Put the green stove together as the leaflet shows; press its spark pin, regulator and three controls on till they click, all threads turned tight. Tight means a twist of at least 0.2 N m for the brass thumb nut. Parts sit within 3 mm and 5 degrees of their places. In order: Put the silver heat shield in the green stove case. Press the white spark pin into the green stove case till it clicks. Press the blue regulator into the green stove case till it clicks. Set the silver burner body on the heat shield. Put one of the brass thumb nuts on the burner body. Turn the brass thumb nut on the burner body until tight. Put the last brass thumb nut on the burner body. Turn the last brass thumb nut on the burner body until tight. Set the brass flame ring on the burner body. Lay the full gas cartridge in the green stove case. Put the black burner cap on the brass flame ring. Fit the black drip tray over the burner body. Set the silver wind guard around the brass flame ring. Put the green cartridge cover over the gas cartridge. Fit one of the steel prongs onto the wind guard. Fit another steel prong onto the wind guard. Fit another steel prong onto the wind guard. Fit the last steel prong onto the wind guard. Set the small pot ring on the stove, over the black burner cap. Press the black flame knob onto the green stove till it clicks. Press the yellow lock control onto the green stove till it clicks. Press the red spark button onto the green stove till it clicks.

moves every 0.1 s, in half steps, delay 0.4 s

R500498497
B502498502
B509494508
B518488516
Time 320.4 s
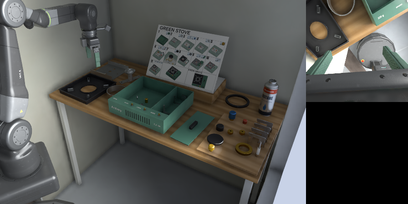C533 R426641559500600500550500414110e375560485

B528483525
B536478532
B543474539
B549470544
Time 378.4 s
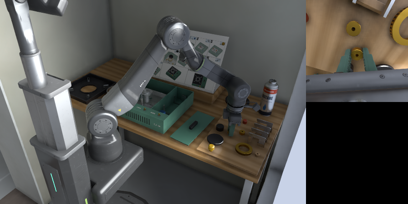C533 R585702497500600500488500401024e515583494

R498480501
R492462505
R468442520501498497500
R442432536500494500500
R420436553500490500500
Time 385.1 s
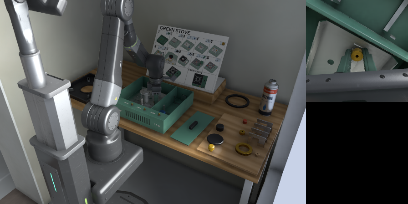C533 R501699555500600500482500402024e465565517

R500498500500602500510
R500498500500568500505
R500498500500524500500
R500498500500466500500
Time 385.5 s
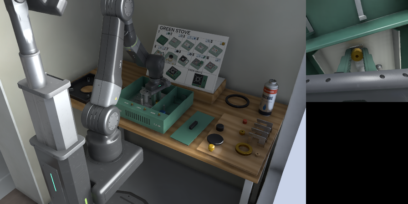C533 R501700555500600500417500444024e465565517

R500498500500416500500
R500500500500394500500
R499500498500390500500
R499500498500390500500
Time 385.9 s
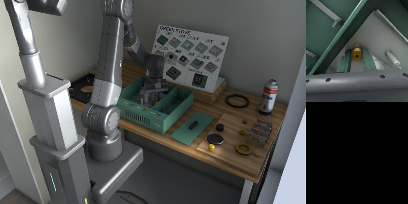C533 R501699555500600500402500478029e465565517

R499498498500390500500
R499498498500392500500
R499498498500398500492
R499500498500432500500
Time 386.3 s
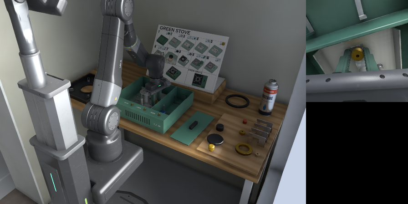C533 R501700555500600500444500417029e465565517

R500500500500476500500
R500500500500536500500
R500500500500582500500
R500500500500604500500
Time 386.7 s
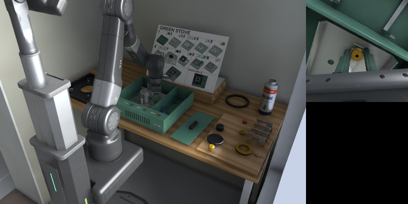C533 R501699555500600500516500401029e465565517

R500500500500610500496
R500500500500610500500
R500500500500610500500
R500500500500610500500
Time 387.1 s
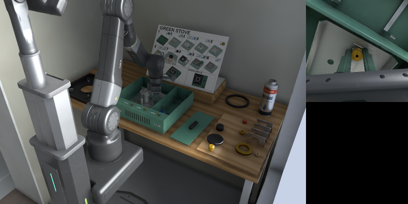C533 R501699555500600500483500402024e465565517

R500498500500602500510
R500498500500568500505
R500498500500524500500
R500498500500466500500
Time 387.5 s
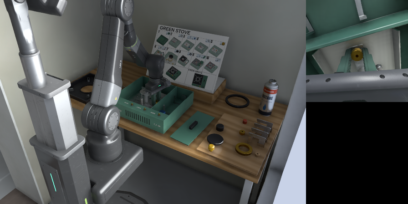C533 R501700555500600500417500445024e465565517

R499500498500418500500
R499500498500394500500
R499500498500390500500
R499498498500390500500
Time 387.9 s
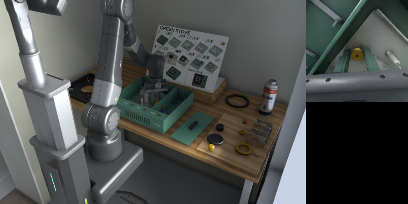C533 R501699555500600500402500478029e465565517

R499498498500390500500
R499498498501390502500
R500500500501398502492
R502500499500432500500
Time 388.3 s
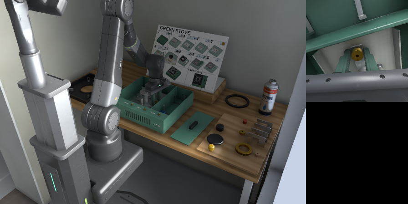C533 R501700555500600500444500417029e465565517

R501500497500470500500
R499498498500492500500
hold
hold
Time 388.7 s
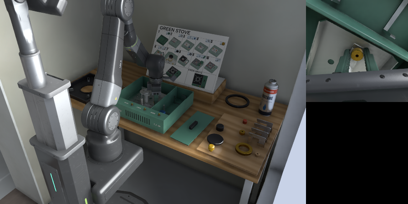C533 R501700555500600500516500401029e465565517

hold
R499498498500500500496
hold
hold
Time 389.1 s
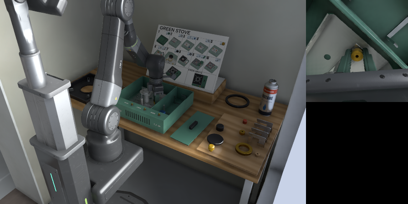C533 R501700555500600500523500403024e465565517

R499498498500544500500
R499498498500588500500
R499498498500608500500
R499498498500608500500
R500498500499610498500
R500498500499610498500
R500498500500610500500
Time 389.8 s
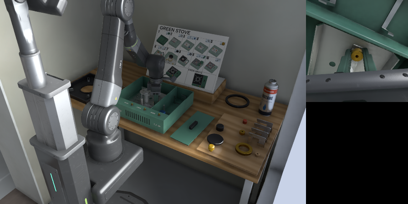C533 R501700555500600500472500404024e465565517

R500498500500602500510
R500498500500568500505
R500498500500524500500
R501498502502464499500
